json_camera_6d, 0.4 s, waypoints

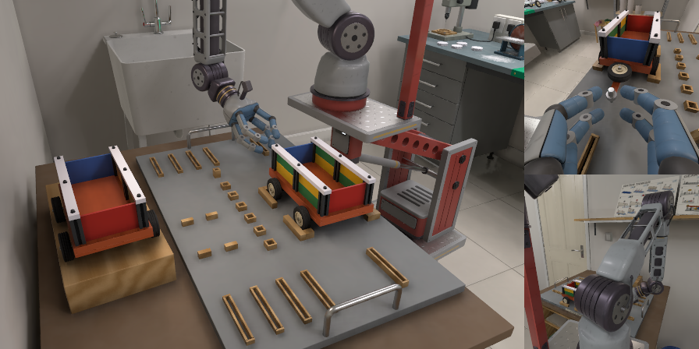R 12 -84 1117, 61 73 -31, -71 33 -62, 24, tips 18 -20 147, 18 20 147, -18 20 146, -18 -19 147. Base. Camera 546, 1 -87 -48
{"arm": {"position": [0.012, -0.084, 1.117], "rotation": [0.350, -0.601, -0.719, -0.710, 0.331, -0.622], "gripper": 0.024, "thumb": [0.018, -0.020, 0.147], "index": [0.018, 0.020, 0.147], "middle": [-0.018, 0.020, 0.146], "ring": [-0.018, -0.019, 0.147]}, "base": [0.000, 0.000, 0.000]}

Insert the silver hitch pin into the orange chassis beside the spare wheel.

{"arm": {"position": [-0.010, -0.163, 1.100], "rotation": [0.350, -0.602, -0.718, -0.708, 0.332, -0.623], "gripper": 0.024, "thumb": [0.018, -0.020, 0.147], "index": [0.018, 0.020, 0.147], "middle": [-0.018, 0.019, 0.147], "ring": [-0.018, -0.019, 0.147]}, "base": [0.000, 0.000, 0.000]}
